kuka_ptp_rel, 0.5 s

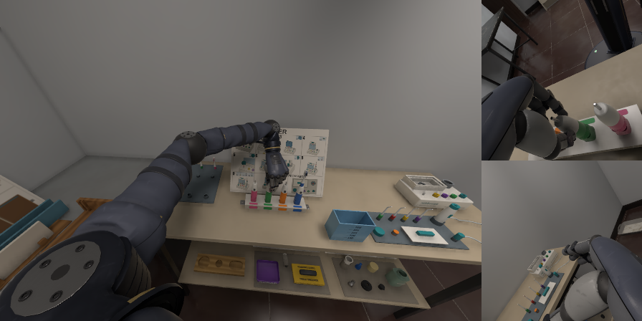R joints -36 32 77 129 99 -57 54, 338 -470 290, 71 67 -21, 69 -72 3, 96, tips 15 -12 123, 21 106 124, 4 106 125, -13 107 122, -28 104 102. L joints 88 34 -93 58 127 -99 -109, 557 221 110, -2 -1 -100, 70 72 -3, 9, tips 16 -29 124, 16 -62 125, 6 -45 62, -10 -42 56, -22 -42 51. Torso joints 638. Base. Head 36 36. Camera 121 51 565, 66 47 -59, 58 -81 0

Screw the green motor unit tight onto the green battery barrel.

R: PTP_REL {A1 0.11, A2 -0.68, A3 -0.47, A4 -0.06, A5 0.04, A6 0.08, A7 -0.87}
L: PTP_REL {A1 0.33, A2 -7.50, A3 -1.80, A4 -6.79, A5 -6.24, A6 -11.86, A7 -21.62}
L: GRIP(0.0)
L: SET_thumb({thumb_x 0.2, thumb_y -6.5, thumb_z -2.7})
L: SET_index({index_x 0.6, index_y 4.7, index_z -3.2})
L: SET_ring({ring_x 0.1, ring_y -1.2, ring_z 0.0})
SET_torso({t1 4.5})
